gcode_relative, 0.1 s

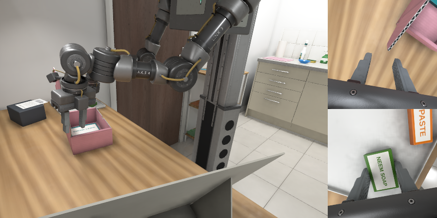R 520 -374 21, 13 -12 -98, -65 -76 0, 46. L 616 172 164, 12 -9 -99, -89 -46 -6, 40. Base. Camera 611 764 468, -42 -82 -40, -90 43 6

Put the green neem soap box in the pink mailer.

T1 G91 G1 X-2.1 Y1.6 Z16.6 A0.0 B0.0 C0.0 S41.6
